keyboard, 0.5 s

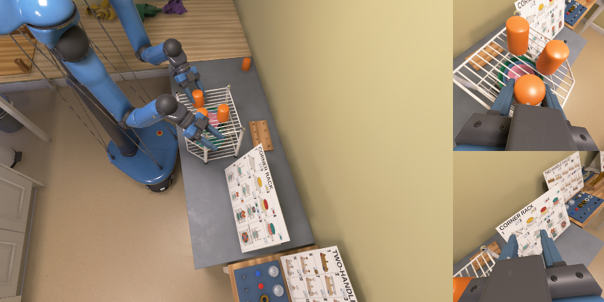R 19 789 422, 79 50 -35, -40 0 -92, 44. L -68 865 688, 47 71 -53, -75 0 -66, 51. Base. Camera 1997, 6 90 44, 100 -7 0

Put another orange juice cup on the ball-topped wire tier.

L> f5 z17
